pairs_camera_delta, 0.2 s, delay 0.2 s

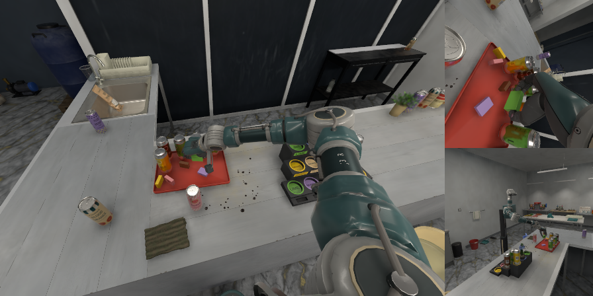R -115 36 762, 4 32 95, -99 -7 7, 45, tips 15 16 124, 24 76 125, 6 76 125, -10 42 56, -22 42 51. Base. Head -28 46. Camera 719, 0 -69 -72

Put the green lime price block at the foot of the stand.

position x=+51 y=+17 z=-7 rotation rx=-0.2 ry=+12.6 rz=+13.3 grip=-14 thumb thumb_x=+1 thumb_y=+14 thumb_z=-2 index index_x=-1 index_y=-8 index_z=-1 middle middle_x=+0 middle_y=-7 middle_z=-2 ring ring_x=+0 ring_y=+0 ring_z=+0 little little_x=+0 little_y=+0 little_z=+0 | base forward=+0 left=+0 turn_left=+0.0 | head pan=-0.1 tilt=+0.0
